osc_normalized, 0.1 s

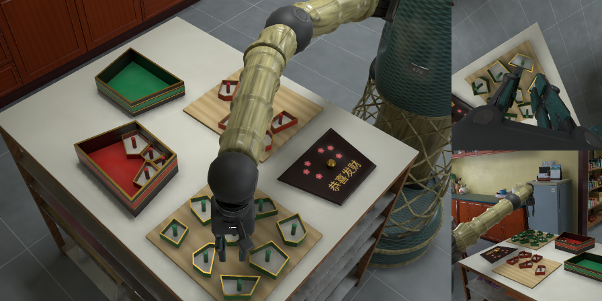R 1026 -83 188, -1 0 -100, 61 -79 0, 28. Base. Camera 1444 211 1049, -54 -40 -74, -60 80 0

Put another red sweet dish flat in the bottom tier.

[-0.061, -0.056, 0.006, 0.002, -0.001, -0.013, 0.50, 0.000, 0.000, -0.001]
